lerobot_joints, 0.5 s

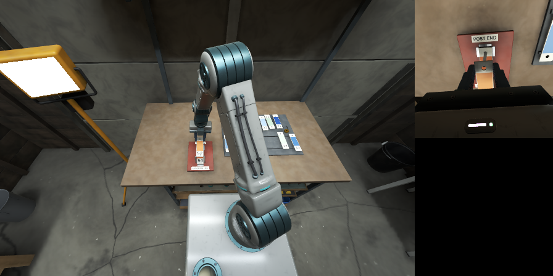R joints -23 38 -4 112 13 33 8, 490 176 111, -7 7 -100, 0 -100 -7, 35. Torso joints 553. Base. Camera -3 148 794, 59 -2 -81, -3 -100 0
{"j1.pos": -22.7, "j2.pos": 38.4, "j3.pos": -3.6, "j4.pos": 111.5, "j5.pos": 13.4, "j6.pos": 33.4, "j7.pos": 8.3, "grip.pos": 32, "t1.pos": 552.6, "forward.pos": 0.0, "left.pos": 0.0, "turn_left.pos": 0.0}

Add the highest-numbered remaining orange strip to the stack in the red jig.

{"j1.pos": -21.8, "j2.pos": 43.2, "j3.pos": -2.5, "j4.pos": 110.9, "j5.pos": 14.0, "j6.pos": 29.2, "j7.pos": 7.3, "grip.pos": 26, "t1.pos": 552.6, "forward.pos": 0.0, "left.pos": 0.0, "turn_left.pos": 0.0}
